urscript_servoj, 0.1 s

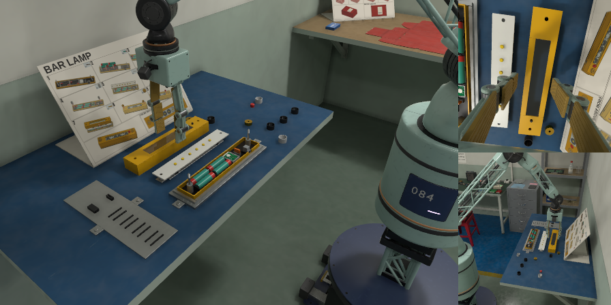R joints 59 41 101 0 37 -58, 434 -677 850, 0 -1 -100, -2 -100 1, 73. Torso joints 47. Base. Camera 1061 3 1408, -66 -49 -58, -60 80 0
servoj([1.0313, 0.7220, 1.7641, -0.0022, 0.6476, -1.0053])
rq_move(149)
set_torso([0.047])
set_base([0.000, 0.000, 0.0000])

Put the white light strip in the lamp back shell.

servoj([1.0063, 0.6713, 1.8548, -0.0029, 0.6091, -0.9889])
set_base([0.000, 0.000, 0.0001])
